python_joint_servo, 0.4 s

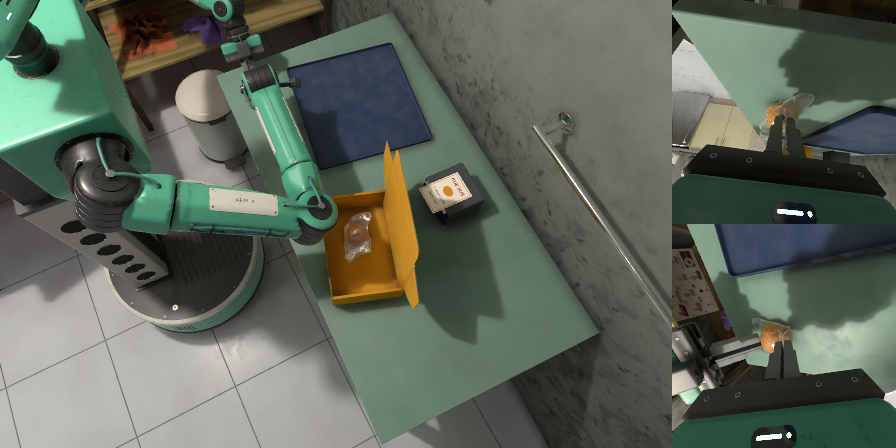R joints 63 21 -86 111 -117 66 92, 446 89 51, 3 46 -89, -6 -89 -46, 2. L joints 45 60 -69 117 94 -52 -52, 449 155 39, -4 -68 -73, 100 -6 0, 6. Torso joints 617. Base. Camera 305 -747 1187, 15 33 -93, 91 -41 0
right.servo_j([1.094, 0.370, -1.500, 1.944, -2.046, 1.153, 1.610])
right.gripper.move(0.002)
left.servo_j([0.777, 1.039, -1.197, 2.043, 1.646, -0.904, -0.902])
left.gripper.move(0.006)
torso.move(0.617)
base.move(0.000, 0.000, 0.000)

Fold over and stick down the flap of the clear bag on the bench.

right.servo_j([1.104, 0.343, -1.505, 1.927, -2.044, 1.179, 1.622])
right.gripper.move(0.003)
left.servo_j([0.787, 1.048, -1.216, 2.041, 1.659, -0.885, -0.920])
left.gripper.move(0.008)
